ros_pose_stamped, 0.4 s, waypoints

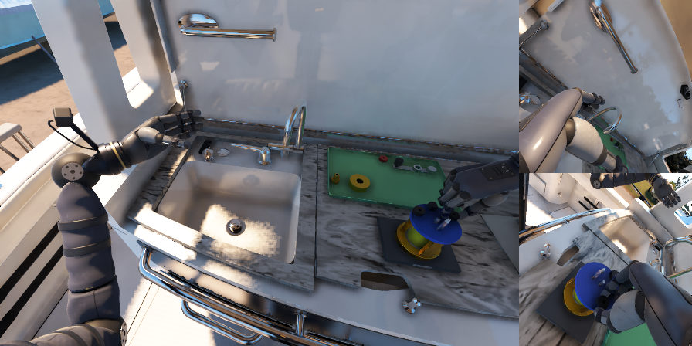R 467 -373 119, 0 0 -100, -6 100 0, 8, tips 15 30 124, 16 62 125, 7 44 73, -10 40 64, -21 39 58. L 519 204 256, 14 -99 7, -99 -13 7, 96, tips 15 12 123, 21 -106 124, 4 -106 125, -13 -107 122, -28 -104 102. Base. Camera 130 10 542, 69 9 -72, 12 -99 0
right_pose: {position: {x: 0.4666, y: -0.3725, z: 0.1191}, orientation: {x: -0.028, y: 1.000, z: 0.002, w: 0.000}}
right_gripper: {position: 0.0077}
right_thumb: {thumb_x: 0.0151, thumb_y: 0.0302, thumb_z: 0.1240}
right_index: {index_x: 0.0155, index_y: 0.0619, index_z: 0.1253}
right_middle: {middle_x: 0.0065, middle_y: 0.0440, middle_z: 0.0726}
right_ring: {ring_x: -0.0099, ring_y: 0.0402, ring_z: 0.0643}
right_little: {little_x: -0.0213, little_y: 0.0394, little_z: 0.0582}
left_pose: {position: {x: 0.5192, y: 0.2035, z: 0.2562}, orientation: {x: 0.531, y: -0.428, z: 0.534, w: 0.500}}
left_gripper: {position: 0.0960}
left_thumb: {thumb_x: 0.0150, thumb_y: 0.0120, thumb_z: 0.1231}
left_index: {index_x: 0.0211, index_y: -0.1056, index_z: 0.1242}
left_middle: {middle_x: 0.0040, middle_y: -0.1062, middle_z: 0.1253}
left_ring: {ring_x: -0.0126, ring_y: -0.1069, ring_z: 0.1215}
left_little: {little_x: -0.0281, little_y: -0.1044, little_z: 0.1022}
base: {forward: 0.0000, left: 0.0000, turn_left: 0.000}

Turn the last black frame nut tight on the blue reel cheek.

right_pose: {position: {x: 0.4664, y: -0.3728, z: 0.1186}, orientation: {x: 0.119, y: 0.993, z: -0.003, w: -0.002}}
right_gripper: {position: 0.0000}
right_thumb: {thumb_x: 0.0161, thumb_y: 0.0443, thumb_z: 0.1200}
right_index: {index_x: 0.0182, index_y: 0.0477, index_z: 0.1208}
right_middle: {middle_x: 0.0065, middle_y: 0.0440, middle_z: 0.0688}
right_ring: {ring_x: -0.0099, ring_y: 0.0401, ring_z: 0.0604}
right_little: {little_x: -0.0205, little_y: 0.0400, little_z: 0.0547}
left_pose: {position: {x: 0.5190, y: 0.2037, z: 0.2563}, orientation: {x: 0.531, y: -0.428, z: 0.534, w: 0.500}}
